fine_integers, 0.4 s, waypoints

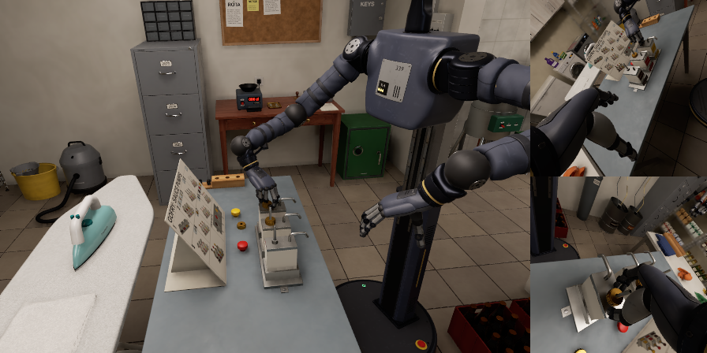R 498 -135 151, -1 0 -100, -38 93 0, 39, tips 15 20 124, 24 74 126, 7 74 126, -10 40 66, -22 39 59. L 419 381 327, 0 0 -100, -57 82 0, 96, tips 15 12 123, 21 -106 124, 4 -106 125, -13 -107 122, -28 -104 102. Base. Camera 934 839 807, -36 -81 -46, -91 41 -2
49833,-13520,15064,6030,-30774,32,3910,1493,1990,12441,2362,7421,12558,661,7378,12562,-1032,3998,6608,-2171,3901,5924,41929,38055,32722,9421,-29960,9,9600,1507,1202,12308,2107,-10567,12423,400,-10621,12530,-1251,-10690,12154,-2811,-10438,10221,0,0,0

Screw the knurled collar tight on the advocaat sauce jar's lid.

49848,-13492,15049,6000,-30781,48,1419,1503,2629,12442,2363,6574,12561,661,6529,12568,-1037,3996,6607,-2129,3826,5868,41939,38070,32709,9419,-29957,14,9600,1507,1202,12308,2107,-10567,12423,400,-10621,12530,-1251,-10690,12154,-2812,-10438,10221,-9,-1,-1
